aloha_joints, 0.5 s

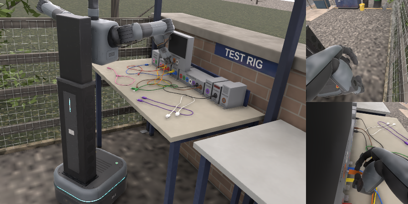R joints 91 46 -102 67 -96 94 3, 623 -247 952, 43 -19 -88, -69 -69 -19, 0, tips 16 35 107, 25 55 109, 6 45 63, -14 43 56. L joints 86 110 -107 120 -86 102 44, 280 439 992, 5 47 -88, 97 18 15, 18, tips 17 -22 108, 26 -71 109, 6 -44 74, -13 -41 66. Torso joints 676. Base. Camera -1252 -1207 1568, 79 46 -41, 53 -85 7
[1.509, 1.928, -1.863, 2.093, -1.503, 1.784, 0.766, 0.19, 0.017, -0.022, 0.108, 0.026, -0.071, 0.109, 0.006, -0.044, 0.074, -0.013, -0.041, 0.066, 1.582, 0.798, -1.774, 1.164, -1.673, 1.644, 0.058, 0.00, 0.016, 0.035, 0.107, 0.025, 0.055, 0.109, 0.006, 0.045, 0.063, -0.014, 0.043, 0.056, 0.676, 0.000, 0.000, 0.000]

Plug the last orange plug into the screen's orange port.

[1.509, 1.922, -1.863, 2.089, -1.501, 1.784, 0.767, 0.19, 0.017, -0.022, 0.108, 0.026, -0.071, 0.109, 0.006, -0.044, 0.074, -0.013, -0.041, 0.066, 1.579, 0.789, -1.772, 1.141, -1.675, 1.641, 0.046, 0.00, 0.020, 0.044, 0.103, 0.024, 0.045, 0.102, 0.006, 0.045, 0.063, -0.014, 0.043, 0.056, 0.676, 0.000, 0.000, 0.000]
